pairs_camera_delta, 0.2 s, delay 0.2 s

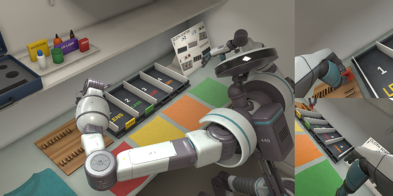R 436 -202 1783, -2 77 63, -93 -24 27, 119, tips 21 -14 152, 30 130 154, 6 130 155. L -333 62 1504, -3 77 64, 75 44 -50, 2, tips 21 -47 153, 29 -70 154, 5 -69 154. Base. Camera 1131, 2 -78 -63

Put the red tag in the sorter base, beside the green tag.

R: position x=+0 y=+0 z=+0 thumb thumb_x=+0 thumb_y=+0 thumb_z=+0 | L: position x=+85 y=-2 z=+7 rotation rx=+0.0 ry=-0.3 rz=+0.4 grip=-2 thumb thumb_x=+2 thumb_y=-23 thumb_z=-9 index index_x=+0 index_y=+16 index_z=-6 middle middle_x=+1 middle_y=+9 middle_z=-4 | base forward=+0 left=+0 turn_left=+0.0
